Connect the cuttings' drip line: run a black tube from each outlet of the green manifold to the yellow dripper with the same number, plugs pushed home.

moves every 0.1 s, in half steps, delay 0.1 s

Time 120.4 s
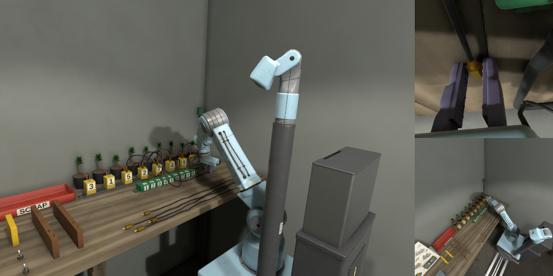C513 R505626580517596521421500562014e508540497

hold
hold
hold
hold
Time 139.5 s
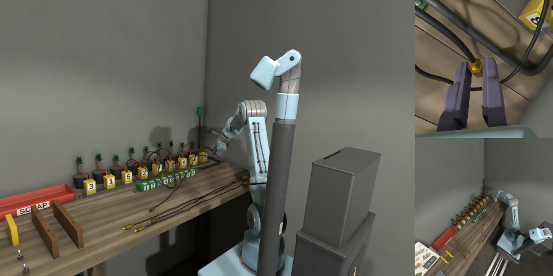C513 R508598593442578526502469595013e546531505

R443504529480512542500
R444504528480512542500
R442508522478510539500
R441510516479506533500
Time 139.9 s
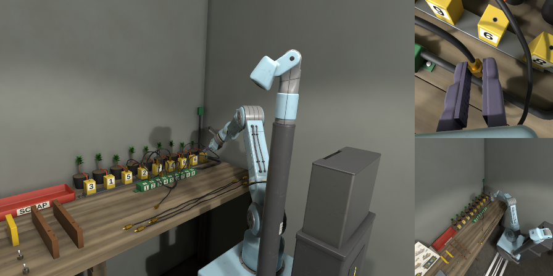C513 R495599598423560521518489598013e546538514

R440510512486504522500
R449510510494502509500
R469508504499500503500
hold
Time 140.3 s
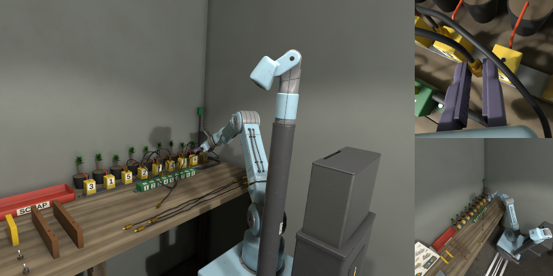C513 R483601601416551518521500598013e543543519

hold
R500500500
R499500503
R500502522
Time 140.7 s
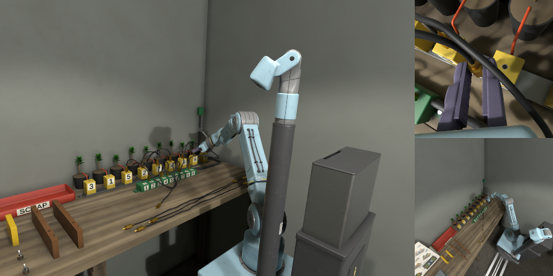C513 R483601601416551518521500598013e543543519

R500506539497500499500
R501512533
R500512517
R500512507
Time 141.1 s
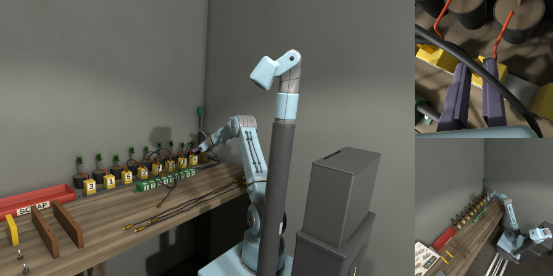C513 R482603607416551517521501598013e542548524

R499516503
R500520500
R500524500498500497500
R500534500
